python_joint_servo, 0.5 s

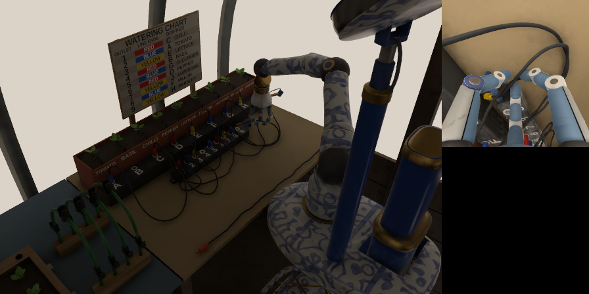R joints 60 59 57 80 -51 69 -125, 544 -262 56, -1 -1 -100, -61 79 0, 17, tips 0 -16 147, 14 8 147, -14 8 146. Torso joints 489. Base. Camera -322 887 1037, 55 -57 -62, -73 -68 -1
arm.servo_j([1.051, 1.032, 0.995, 1.388, -0.891, 1.203, -2.189])
arm.gripper.move(0.017)
arm.move_thumb(0.000, -0.016, 0.147)
arm.move_index(0.014, 0.008, 0.147)
arm.move_middle(-0.014, 0.008, 0.146)
torso.move(0.489)
base.move(0.000, 0.000, 0.000)

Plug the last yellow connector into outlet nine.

arm.servo_j([1.051, 1.025, 0.999, 1.384, -0.884, 1.212, -2.193])
arm.move_middle(-0.014, 0.009, 0.146)
